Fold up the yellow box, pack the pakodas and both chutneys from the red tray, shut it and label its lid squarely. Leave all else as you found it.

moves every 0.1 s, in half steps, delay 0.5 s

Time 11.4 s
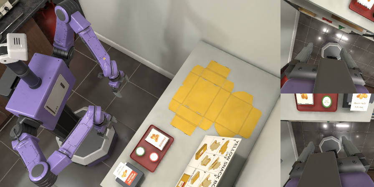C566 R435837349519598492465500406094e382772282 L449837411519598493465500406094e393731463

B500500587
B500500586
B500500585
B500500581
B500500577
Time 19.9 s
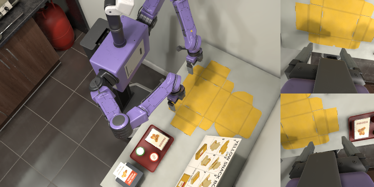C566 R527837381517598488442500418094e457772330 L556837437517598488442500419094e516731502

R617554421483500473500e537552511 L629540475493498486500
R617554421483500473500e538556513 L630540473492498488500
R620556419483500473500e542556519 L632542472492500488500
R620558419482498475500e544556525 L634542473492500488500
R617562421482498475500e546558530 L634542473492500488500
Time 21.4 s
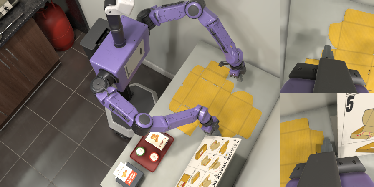C566 R586874340556572460443500418000e480803342 L628862421536590475443500418000e553771483

L513542488
L505530493
L502522494
L501514498
hold
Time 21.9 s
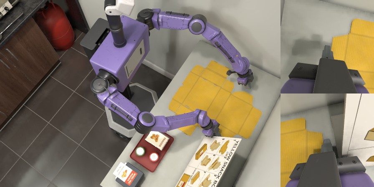C566 R588880338560568459443500418000e481807344 L641877416542586471443500418000e557793476

hold
L500506500500500500500
hold
hold
hold
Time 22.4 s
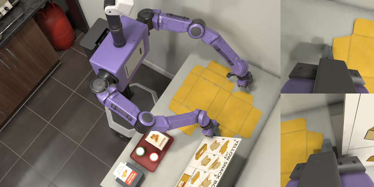C566 R588880338560568458443500418000e481807344 L642881415543585470443500418000e557797474

R508506512e503510508 L493504486
R513504521 L487502475
R517504522 L485502472
R514502519 L489500478
R509490510 L495488487
R509476515 L493474486
R511454520 L487454479
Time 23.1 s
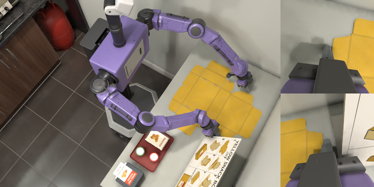C566 R588880338560568458443500418000e481808344 L642881415544585470443500418000e557796474

R512440524 L483442478
R500452511 L492452492
R489478491 L507478514
R485524479e483510482 L516522524
R487554479e490532492 L517554522
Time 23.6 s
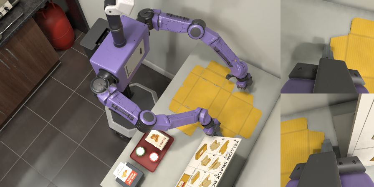C566 R590879340559568457442499418000e482807346 L641879412544585471443502418000e556793473

R492556488e497534501 L508554512
L504538506
hold
hold
hold
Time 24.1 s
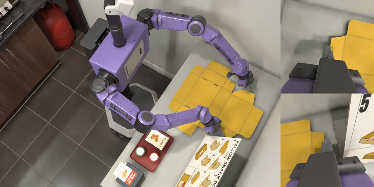C566 R589874340560568459443500418000e481805343 L641874413544585470443500418000e556792474

hold
hold
R509502510 L494500489
R516500519 L487498479
R519488523 L486488477
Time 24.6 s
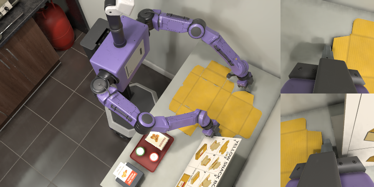C566 R588880338560568459443500418000e481808344 L642880414543585470443500418000e557796474

R516474519 L489476480
R515456521 L487464479
R519446532 L483458478
R526446543503498497500 L485464479
R531450550506498496500 L486474481
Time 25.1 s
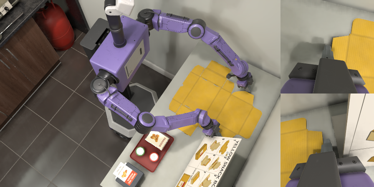C566 R589880339560568459443500418000e482808345 L641880413543585470443500418000e556796473

R538464559509498495500 L490486487e501490507
R542478565512498492500e522506535 L494490489e500494504
R545494568515498491500e526518541
R544510566515500491500 L496496494
R541524562515500491500
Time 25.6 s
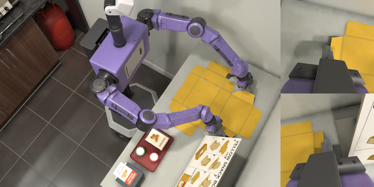C566 R592872343560568458443500418000e484804347 L639873410544585470443501418000e555789472

R537540556512500492500 L496494494
R530548547 L494492493
R522552535 L492488488
R514544523 L482482475497500503500
R507534514 L472478458491500505500
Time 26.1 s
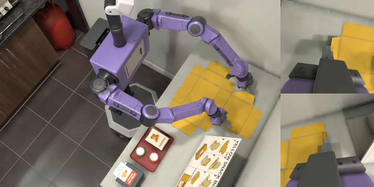C566 R600868354563568463443508418000e488805353 L638872408544585470443500418000e555789472

L461484443488500508500
R499512502 L454494433485500509500
L452518428485500511500
L455540430487500512500
L462556439490500509500
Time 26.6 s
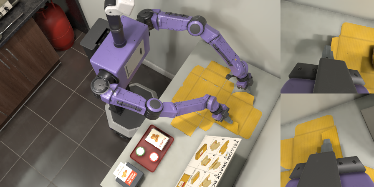C566 R605877362565568466443514419000e492812364 L637870407543585470443500418000e555787472

L471564454
L482558471
L492546484
L498530495
L501516498
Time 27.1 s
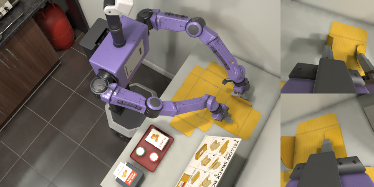C566 R606878363566567466444514419000e492813366 L628870394538584462443489418000e553789467

hold
R501504498 L504498502
R497470492502500505500 L507462505502500501500
R492430484504500510500e489462459 L511422515505500504500
R477398467508498518500e481442436 L517394533510500506500
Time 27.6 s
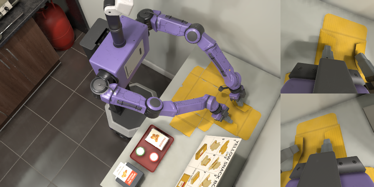C566 R606878363566567466444514419000e492813366 L625879389537584460444486419000e552794464

R453392457511498526500 L518388555513502510500
R423420445514496534500 L521416586517502511500
R402454438514496538500 L521452612520502515500
R384492446516496541500 L509492629522502515500e516470571
R374516459516498541500e437486416 L495516634522502515500e514470577
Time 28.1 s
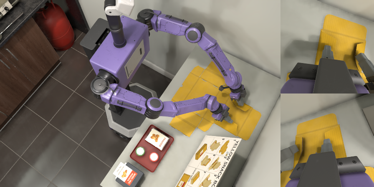C566 R605873362564569467443513419000e491808361 L626873390536585461444487418000e553788466

R367534478517498542500 L474534632522502515500
R364544489517498542500 L460544628522502515500
R372562497517496542500 L456560618522502515500
R386576499516498539500e464522466 L458574606521502513500
R418582499512498533500 L470582574517500511500
